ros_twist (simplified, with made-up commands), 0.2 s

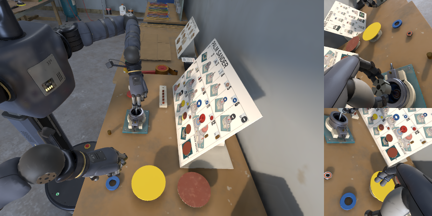R 443 -239 152, 0 0 -100, 64 77 0, 60, tips 15 9 124, 24 84 126, 6 84 125, -10 40 66, -22 39 59. L 419 102 122, 0 0 -100, -48 87 0, 29, tips 16 -24 124, 24 -68 125, 6 -68 126, -10 -43 56, -22 -41 51. Base. Camera 624 -430 656, -10 70 -70, 98 20 6

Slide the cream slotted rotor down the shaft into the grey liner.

right_twist: {linear: {x: 0.000, y: 0.000, z: 0.000}, angular: {x: 0.00, y: 0.00, z: 0.00}}
right_gripper: {position: 0.060}
right_thumb: {thumb_x: 0.000, thumb_y: 0.000, thumb_z: 0.000}
right_index: {index_x: 0.000, index_y: 0.000, index_z: 0.000}
right_middle: {middle_x: 0.000, middle_y: 0.000, middle_z: 0.000}
right_ring: {ring_x: 0.000, ring_y: 0.000, ring_z: 0.000}
right_little: {little_x: 0.000, little_y: 0.000, little_z: 0.000}
left_twist: {linear: {x: -0.001, y: 0.000, z: -0.019}, angular: {x: -0.03, y: -0.04, z: 0.02}}
left_gripper: {position: 0.014}
left_thumb: {thumb_x: 0.000, thumb_y: 0.000, thumb_z: 0.000}
left_index: {index_x: 0.000, index_y: 0.000, index_z: 0.000}
left_middle: {middle_x: 0.000, middle_y: 0.000, middle_z: 0.000}
left_ring: {ring_x: 0.000, ring_y: 0.000, ring_z: 0.000}
left_little: {little_x: 0.000, little_y: 0.000, little_z: 0.000}
cmd_vel: {linear: {x: 0.000, y: 0.000}, angular: {z: 0.00}}
